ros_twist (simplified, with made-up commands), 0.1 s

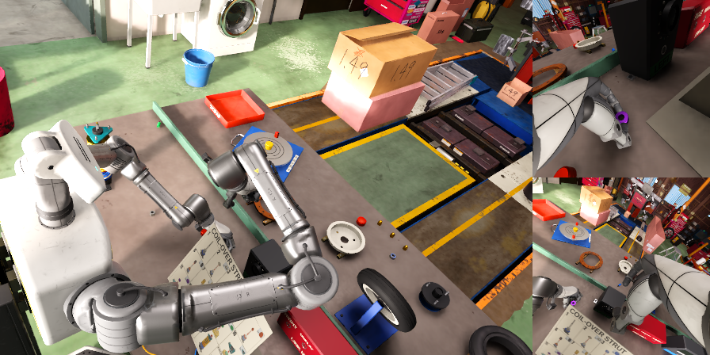R 538 -10 1276, 0 9 -100, 100 3 0, 30, tips 14 19 122, 16 82 123, 7 47 80, -11 43 71. L 616 107 803, -16 -33 -93, -90 43 0, 12, tips 16 -30 122, 18 -70 123, 7 -47 71, -11 -44 64. Base. Camera -43 -613 2171, 54 49 -68, 79 -58 21

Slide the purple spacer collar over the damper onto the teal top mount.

right_twist: {linear: {x: 0.000, y: 0.000, z: 0.000}, angular: {x: 0.00, y: 0.00, z: 0.00}}
right_gripper: {position: 0.030}
right_thumb: {thumb_x: 0.000, thumb_y: 0.000, thumb_z: 0.000}
right_index: {index_x: 0.000, index_y: 0.000, index_z: 0.000}
right_middle: {middle_x: 0.000, middle_y: 0.000, middle_z: 0.000}
right_ring: {ring_x: 0.000, ring_y: 0.000, ring_z: 0.000}
left_twist: {linear: {x: -0.004, y: 0.013, z: 0.039}, angular: {x: 0.00, y: 0.00, z: 0.00}}
left_gripper: {position: 0.000}
left_thumb: {thumb_x: -0.001, thumb_y: -0.022, thumb_z: -0.007}
left_index: {index_x: -0.007, index_y: 0.016, index_z: -0.009}
left_middle: {middle_x: 0.000, middle_y: -0.010, middle_z: -0.013}
left_ring: {ring_x: 0.000, ring_y: -0.004, ring_z: -0.009}
cmd_vel: {linear: {x: 0.000, y: 0.000}, angular: {z: 0.00}}
